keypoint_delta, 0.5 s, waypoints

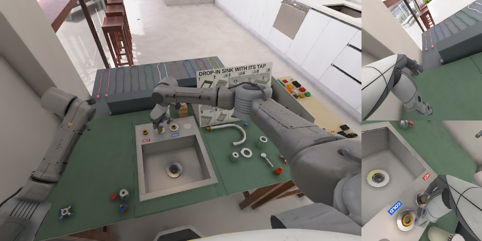R -78 661 517, 30 94 15, -85 33 -40, 11, tips 17 33 122, 17 72 124, 7 48 74, -11 45 66. L -427 556 469, 1 100 0, 52 0 -85, 91, tips 10 2 133, 26 -105 135, 7 -105 135, -11 -43 71. Base. Head -12 50. Camera 1559, 0 77 64, 100 0 0

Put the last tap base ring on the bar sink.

R700483453473514446475504477t500500500i501497500m500500506r500498506 L503499500499500499499499499t500500500i500499500m500499500r500500500 B500500500 E499499
